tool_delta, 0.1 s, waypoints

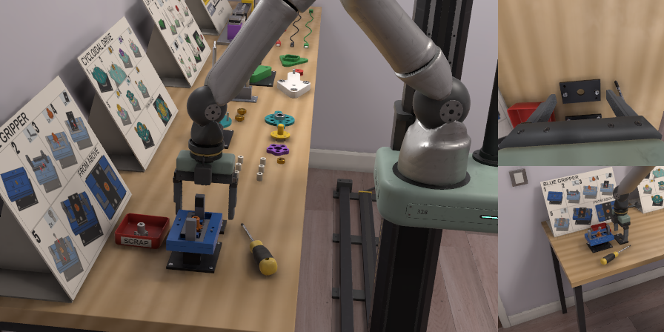R -58 727 1421, 0 100 0, 99 0 -10, 96. Camera 765, 2 40 92, 100 -4 0

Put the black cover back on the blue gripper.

R500500500500500499503
